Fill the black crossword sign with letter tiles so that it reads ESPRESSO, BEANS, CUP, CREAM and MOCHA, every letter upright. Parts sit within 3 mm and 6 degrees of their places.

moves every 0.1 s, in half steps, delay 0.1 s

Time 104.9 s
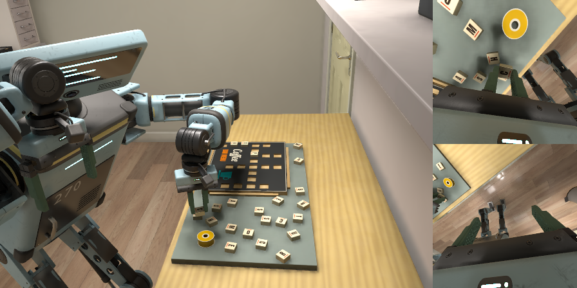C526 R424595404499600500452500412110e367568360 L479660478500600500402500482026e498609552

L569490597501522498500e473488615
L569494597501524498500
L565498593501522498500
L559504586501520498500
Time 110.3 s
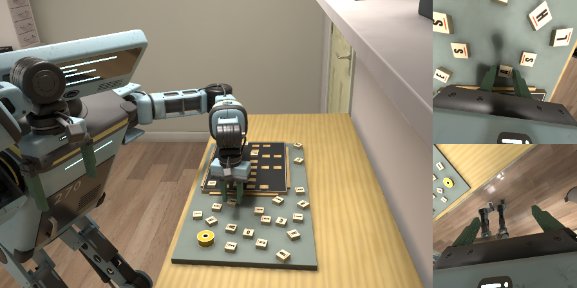C526 R424595404499600500452500412110e367568360 L501668496500600500406500534036e494612573

hold
L500500500500500500464
hold
hold
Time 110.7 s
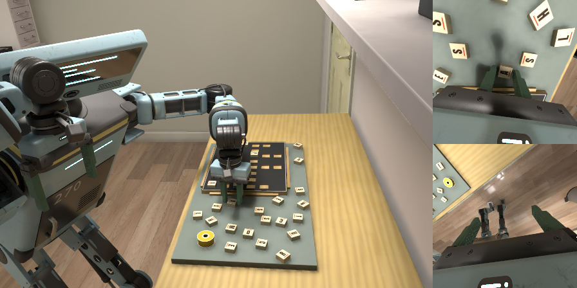C526 R424595404499600500452500412110e367568360 L501668496500600500406500534034e494612573

hold
hold
hold
L500486500
L501474503
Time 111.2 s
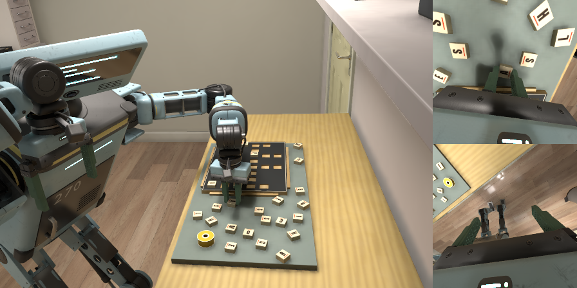C526 R424595404499600500452500412110e367568360 L501668496500600500406500534026e494612573

L502468512500498500500
L505468524500496500500
L510470548500494500500
L513476571500492500500
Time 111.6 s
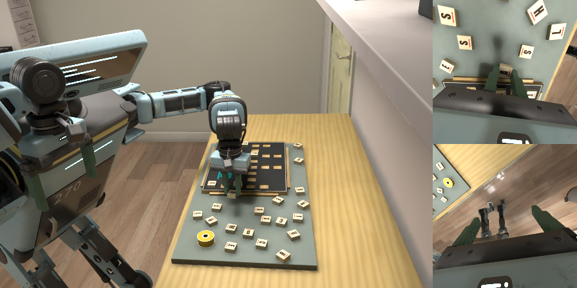C526 R424595404499600500452500412110e367568360 L502661500500600500405500532026e493610575

L516484590500492500500
L518490601500490500500e449488585
L518494606502488501500e442488584
L518498606503488499500
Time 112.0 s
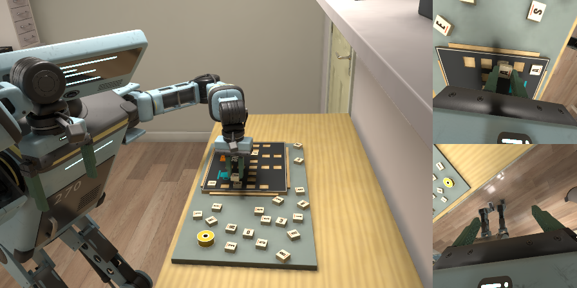C526 R424595404499600500452500412110e367568360 L505658523500600500403500524026e481607596

L518500601501490498500
L517502592500490500500
L515508576500492500500
L512512559500494500500
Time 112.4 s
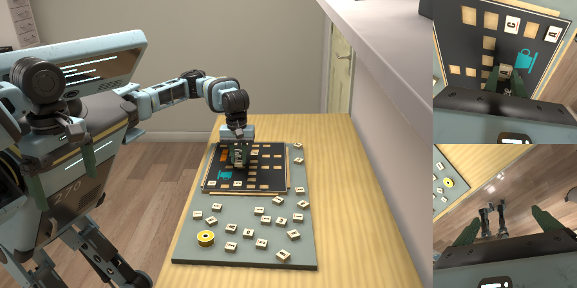C526 R423595404499600500452500412110e367568360 L508658541500600500402500517026e471607607

L509514541
L505516524503496499500
L502516510
L501514503500500500500
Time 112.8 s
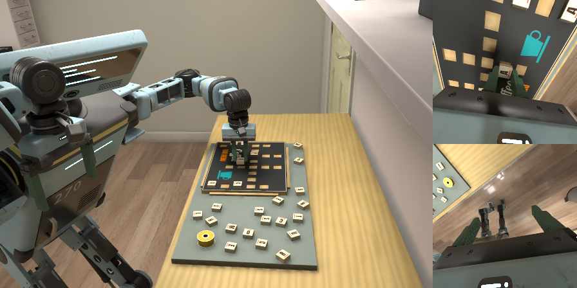C526 R423595404499600500452500412110e367568360 L510661549500600501401500514026e465607611

L500510500
L500506500
L500504500
hold
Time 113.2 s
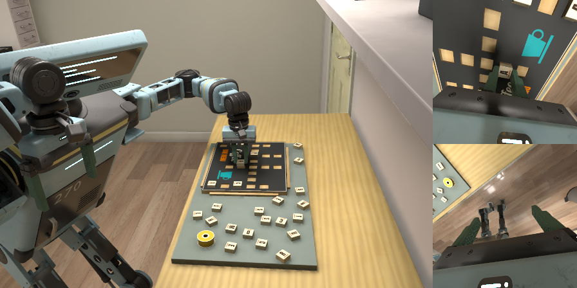C526 R424595404499600500452500412110e367568360 L510663549500600500401500515026e464607612

hold
hold
L500504500499500502500
L500506500
L500508500499500502500
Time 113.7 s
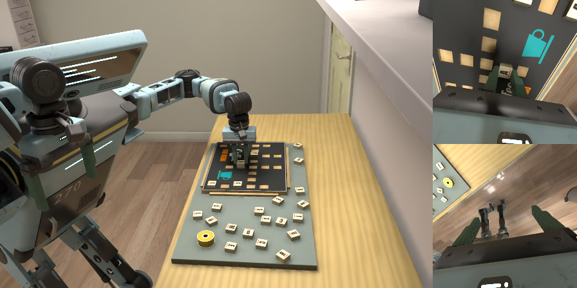C526 R424595404499600500452500412110e367568360 L510664550499600500401499515026e465608612

L501510498
L500510500
L500510500500500500510
L500508500502500501507
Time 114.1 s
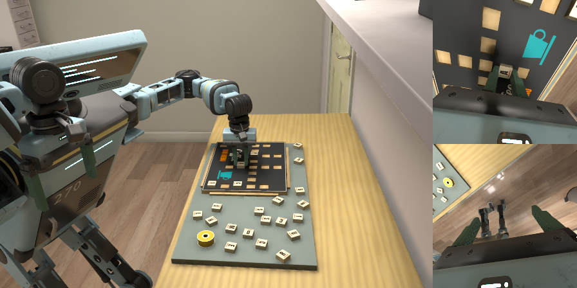C526 R423595404499600500452500412110e367568360 L510666549499600500401499515026e465608611

hold
L500500500
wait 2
L500488500
L501476498
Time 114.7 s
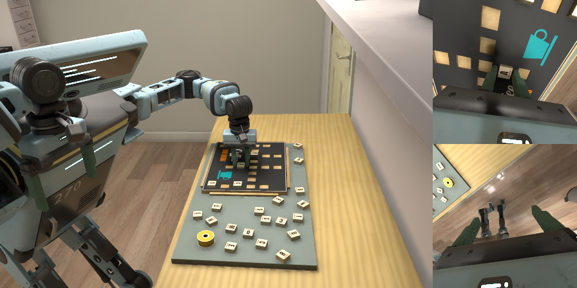C526 R424595404499600500452500412110e367568360 L510666549498600500401498515033e465608611

L501472487
L500476470500502500503
L499480441
L499486415500504500500
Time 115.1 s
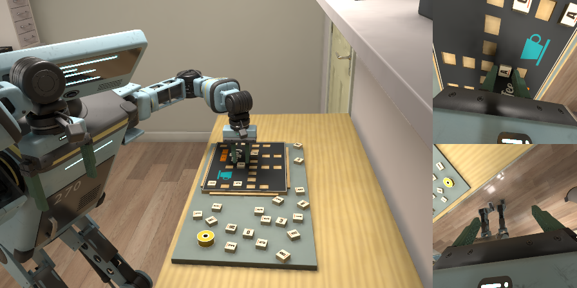C526 R423595404499600500452500412110e367568360 L510661545499600500401498516036e470608607

L500492393500506500500e568500433
L499496380498506499500e573496416
L500496374498506499500e572498402
L498500373500506500500e567502394
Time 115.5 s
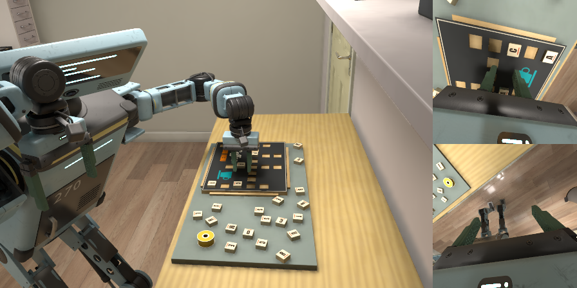C526 R424595404499600500453500412110e367568360 L510659521499600500402499520036e485608590

L500500374500506500500e558500390
L500500374500506500500e549502386
L500498374498506499500e539500384
L499500376498506499500e528500388
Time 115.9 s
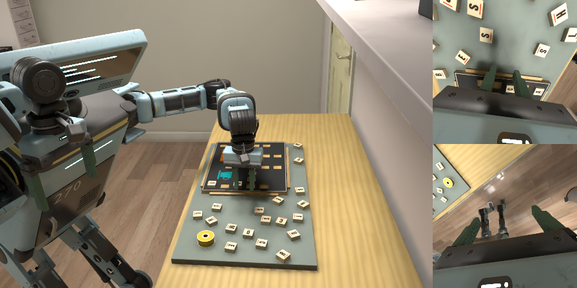C526 R424595404499600500452500412110e367568360 L510659497499600501403499523036e494608571

L499502380498506499500e519500384
L499504391498506499500
L499510410
L499516430499504497500
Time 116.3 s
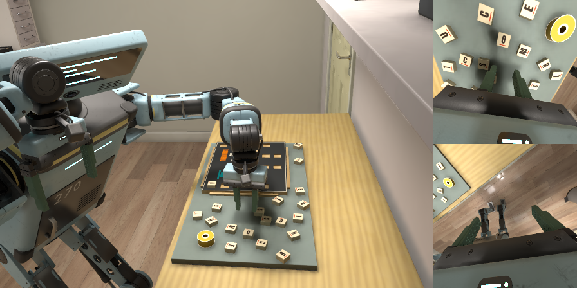C526 R424595404499600500452500412110e367568360 L510659468499600500404499528036e499609542

L503516453
L501516472
L501512487500500500500
L500508496
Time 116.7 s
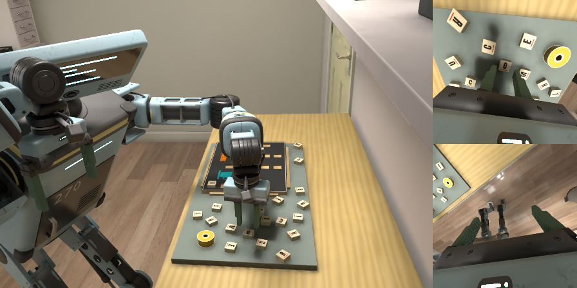C526 R424595404499600500452500412110e367568360 L510662459500600500404500529036e498610535

hold
L499502502
hold
hold
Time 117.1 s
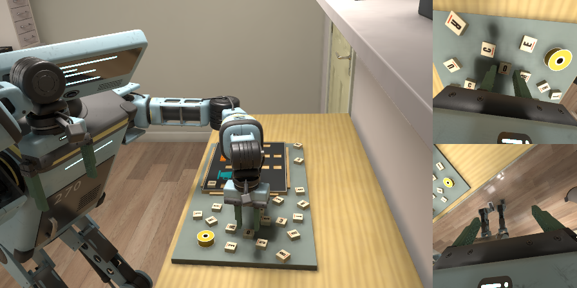C526 R424595404499600500452500412110e367568360 L510664459500600500404500529036e498611535

hold
L502512501
L501522503
L501524503
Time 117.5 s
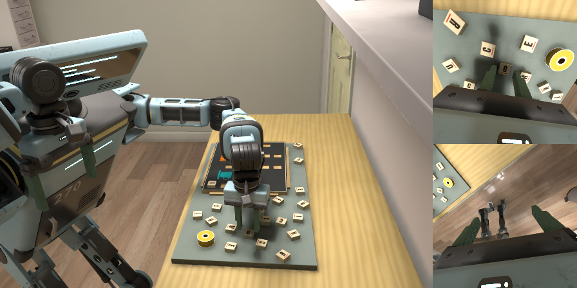C526 R423595404499600500452500412110e367568360 L510665459500600500404500529036e498611535

L500516500
L500510500
hold
L500502500
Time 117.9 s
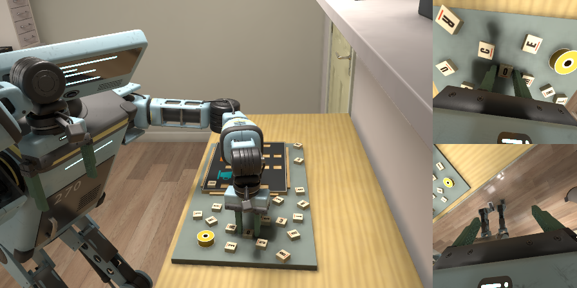C526 R424595404499600500452500412110e367568360 L510669459500600500404500530036e498613535

L500500500500502500464
hold
hold
hold
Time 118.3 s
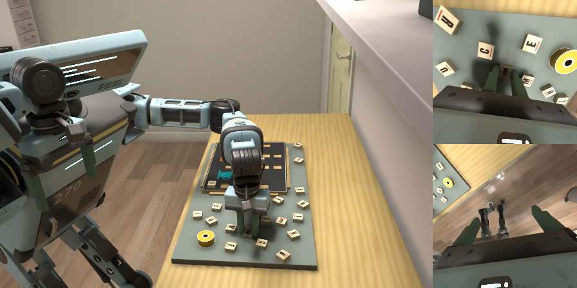C526 R424595404499600500452500412110e367568360 L510669459500600500405500530026e498613535

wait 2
L500486500
L499474502500498500500
L502468512500488500500e502478510
L503470528499476502500
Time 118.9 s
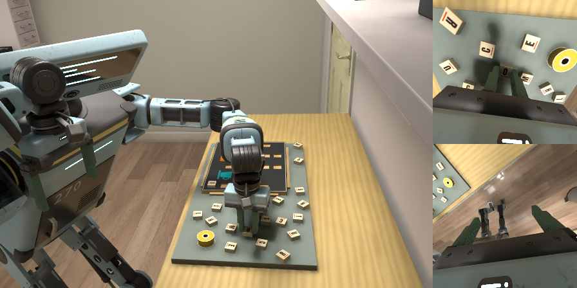C526 R424595404499600500452500412110e367568360 L511666459500600500405500530026e498612535

L506472553499456502500
L507476579501434503500
L510480598501416503500
L512486609501406503500e489490606
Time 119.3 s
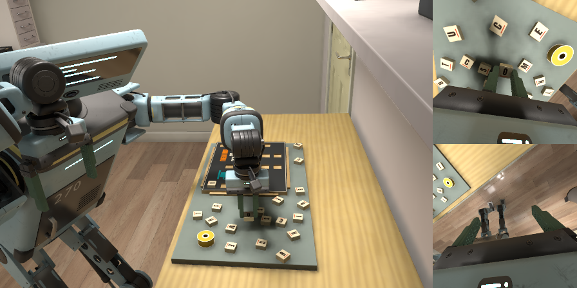C526 R424595404499600500452500412110e367568360 L512660470500600500400500498026e499609546

L511494616501400503500e482490608
L512498614502400501500
L511502607501406503500
L511504601501412503500
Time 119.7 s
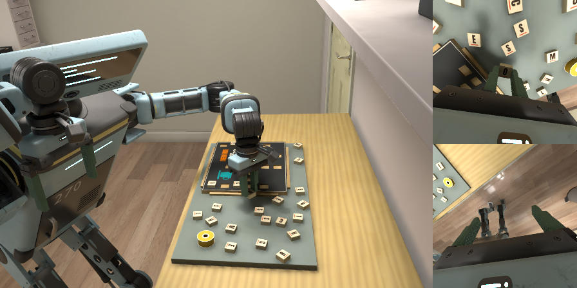C526 R424595404499600500452500412110e367568360 L514658497500600500433500426026e493608574

L510510585501426503500
L507514566502442501500
L503516543500462500500
L505516524500478500500
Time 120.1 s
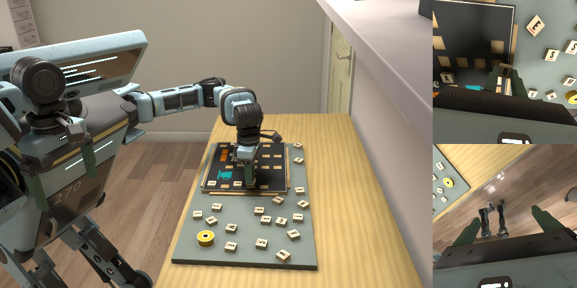C526 R424595404499600500452500412110e367568360 L516660514500600500478500402026e487609587

L502516510500490500500
L501514503e499494502
L500508500e500494500
L500504500500500500500
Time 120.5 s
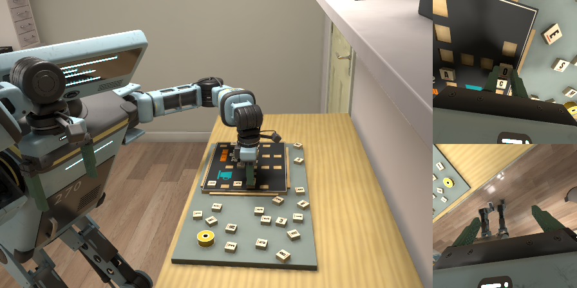C526 R424595404499600500452500412110e367568360 L516663517500600500485500401026e487609588

L500504500
L500504500
hold
hold
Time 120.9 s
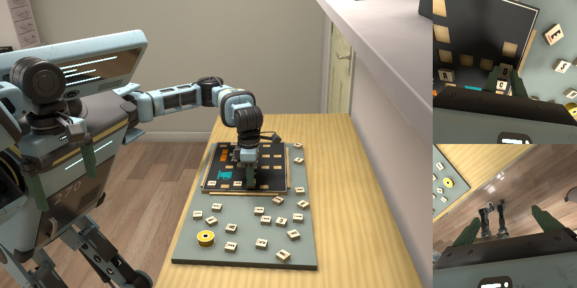C526 R424595404499600500453500412110e367568360 L516664517500600500485500401026e487609588

hold
L498502499503500497500
L498506499506500496500
L498508499
L500510500501500498500
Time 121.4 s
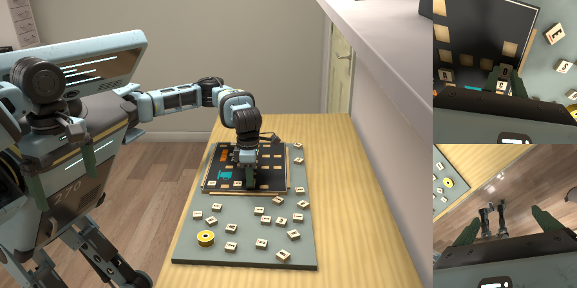C526 R423595404499600500452500412110e367568360 L516665516502600503485503401026e487610587

L500510500
L500508500500500500510
L500506500500500500507
hold
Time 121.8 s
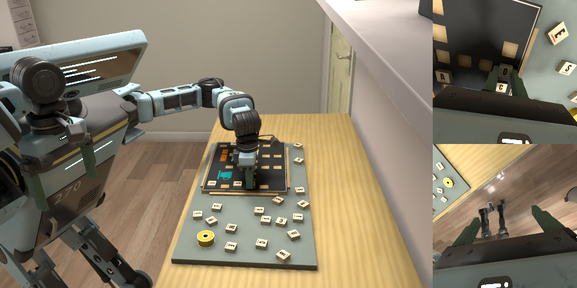C526 R423595404499600500452500412110e367568360 L516666517502600503485503401032e487610587

hold
hold
hold
L500488500
L499476497
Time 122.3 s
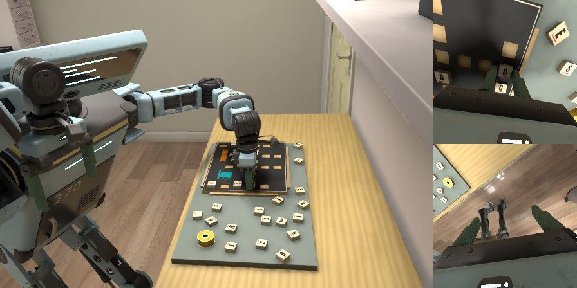C526 R424595404499600500452500412110e367568360 L516667516502600503485503401033e487610587

L497472488
L492476473502502501503
L488480447502504501500
L481486422499506502500
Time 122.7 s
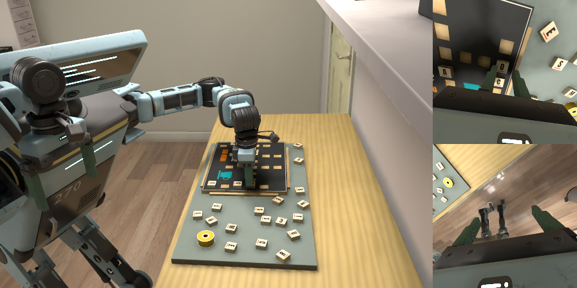C526 R423595404499600500452500412110e367568360 L515661512502600503484504401036e490609582

L474490402497508501500e533494423
L471494390497510501500e533494408
L469496385499510502500e530498395
L468500386499508502500e522502392
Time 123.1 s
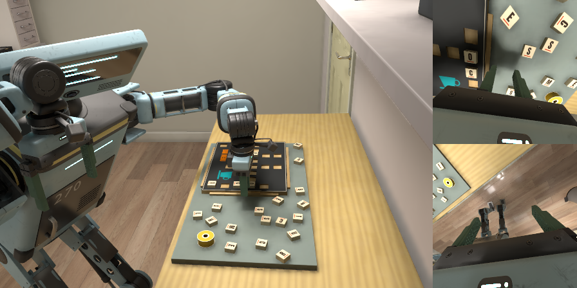C526 R423595404499600500452500412110e367568360 L509659490501600502478502403036e497608562

L469500385497508501500e514500395
L471500385497510501500e507500392
L472502392497510501500e500502398
L473506399497508501500e493504404
